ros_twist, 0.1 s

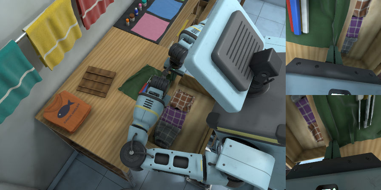R 443 -143 828, 0 0 -100, 100 -3 0, 2. L 443 55 828, 1 -1 -100, -100 3 -1, 2. Base. Camera 262 494 1811, 24 -41 -88, -87 -48 -2

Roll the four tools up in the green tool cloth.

right_twist: {linear: {x: 0.057, y: 0.004, z: 0.126}, angular: {x: 0.00, y: 0.00, z: 0.00}}
right_gripper: {position: 0.003}
left_twist: {linear: {x: 0.065, y: -0.005, z: 0.134}, angular: {x: 0.00, y: 0.00, z: 0.00}}
left_gripper: {position: 0.003}
cmd_vel: {linear: {x: 0.000, y: 0.000}, angular: {z: 0.00}}
